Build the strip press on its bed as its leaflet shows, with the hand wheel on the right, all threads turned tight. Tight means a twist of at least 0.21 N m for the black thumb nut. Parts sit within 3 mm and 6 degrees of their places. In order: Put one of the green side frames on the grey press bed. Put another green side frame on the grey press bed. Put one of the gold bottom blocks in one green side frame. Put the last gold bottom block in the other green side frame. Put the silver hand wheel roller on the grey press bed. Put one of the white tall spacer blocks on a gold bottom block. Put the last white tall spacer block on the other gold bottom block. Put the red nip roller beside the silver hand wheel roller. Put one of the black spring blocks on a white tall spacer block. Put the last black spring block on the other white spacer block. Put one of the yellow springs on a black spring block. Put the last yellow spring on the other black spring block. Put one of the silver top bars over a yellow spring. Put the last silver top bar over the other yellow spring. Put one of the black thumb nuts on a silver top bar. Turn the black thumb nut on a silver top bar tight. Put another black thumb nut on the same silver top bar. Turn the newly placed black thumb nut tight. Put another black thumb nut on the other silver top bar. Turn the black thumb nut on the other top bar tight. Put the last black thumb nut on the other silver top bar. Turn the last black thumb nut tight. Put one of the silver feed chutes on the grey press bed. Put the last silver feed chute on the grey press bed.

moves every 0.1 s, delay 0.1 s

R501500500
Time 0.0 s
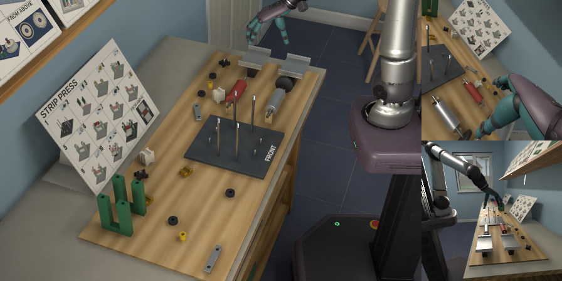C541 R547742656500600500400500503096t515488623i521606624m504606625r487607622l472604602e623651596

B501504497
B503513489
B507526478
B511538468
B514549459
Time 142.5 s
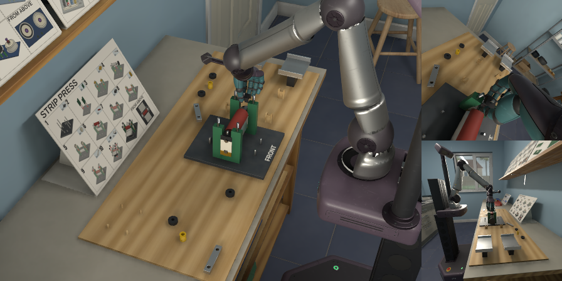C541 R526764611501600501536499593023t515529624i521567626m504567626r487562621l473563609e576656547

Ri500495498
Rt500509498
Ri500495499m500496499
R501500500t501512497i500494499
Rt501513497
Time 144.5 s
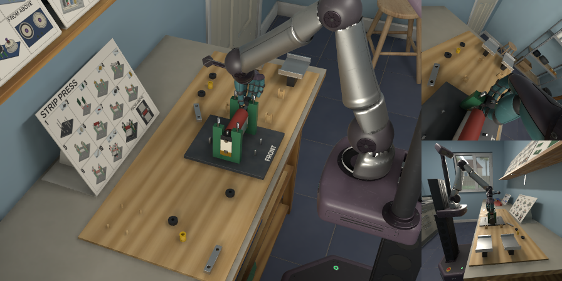C541 R526767611500600501536499593023t515528624i521567625m504566625r487561621l473563609e574656548

R500512498t500502500i500499500m500499500
R500509496500500501500t500499500i500501500m500501500r500501500l500501500
R500504496497500502500t500499500m500502500l500502500
R501503498494500503500t500499500i500501500
R501504500488500504500
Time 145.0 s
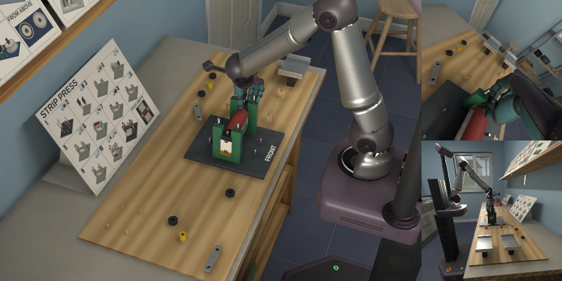C541 R526770611498600499535502593026t515529624i521569625m504569626r487564622l473565609e573657549

R502505502483500506500i500499500m500499500
R502505503480500508500
R502505503479500508500t499497501m500498500r500497499
R502505503482499508500i500498499m500498499
R501504502486499506500t500497500
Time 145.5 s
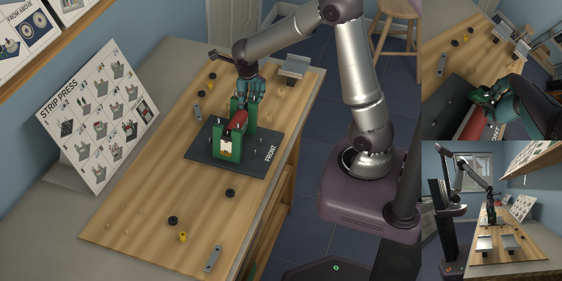C541 R526772611490596475534527590027t515527625i521570626m504569626r487563622l473565609e576657554

R501502500491500504500t500498500i500498499m500498499
Ri500498500m500498500
Rt500501500r501499500
hold
hold
Rt500493500i500504500m501505500r500508500l500508500
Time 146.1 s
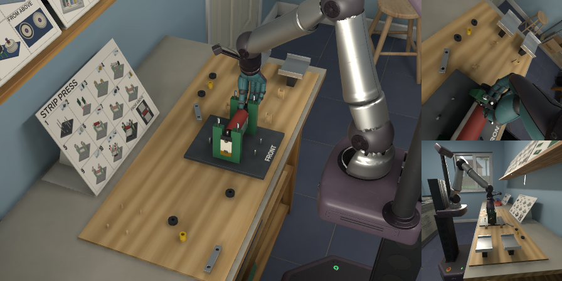C541 R526772612485593466533537587028t515526625i521569625m504568625r488562621l473565609e578657559

Rt500489500i500511500m501510500r500516500l500515500
Ri500513500m501512500r500516500l500513500
Ri500508500m500512500l500508500
Ri500501500m500510500r500503500
Ri500497500m500507500
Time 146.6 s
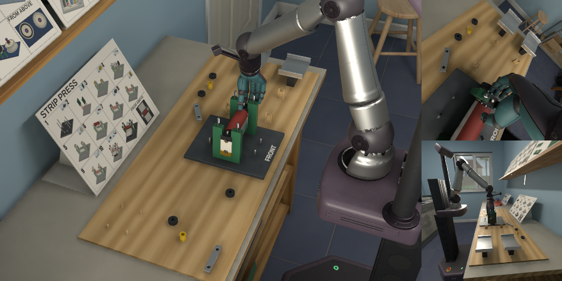C541 R526773611485593465533538587051t515516625i521581625m504582625r488579622l473581610e578657559

Rm500498500
Rm500495501
hold
hold
hold
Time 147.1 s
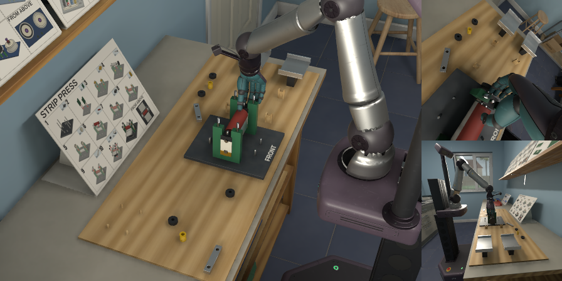C541 R526773611485593465533538587049t515515625i521578625m504579626r488579622l473581610e578657559

R502502501
R502504502
R502505503
hold
R502500500
R502497499
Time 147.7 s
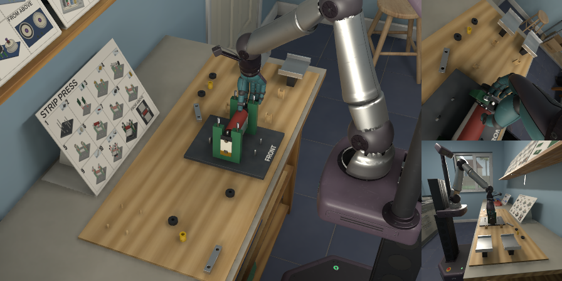C541 R526774612485593465533538587050t515514625i521578625m504579626r488579622l473581610e577658559

hold
hold
R500499500
hold
R501499500
